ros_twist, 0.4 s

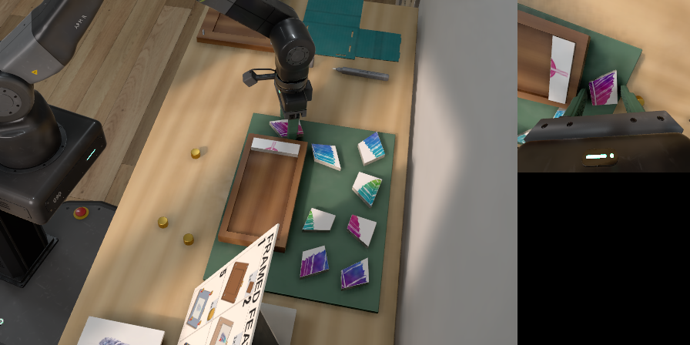R 552 289 29, 0 0 -100, -56 83 0, 62. Base. Camera 865 -633 1039, -24 59 -77, 92 39 0

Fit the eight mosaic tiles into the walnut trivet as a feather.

twist: {linear: {x: 0.000, y: -0.001, z: -0.004}, angular: {x: 0.00, y: 0.00, z: 0.00}}
gripper: {position: 0.043}
cmd_vel: {linear: {x: 0.000, y: 0.000}, angular: {z: 0.000}}
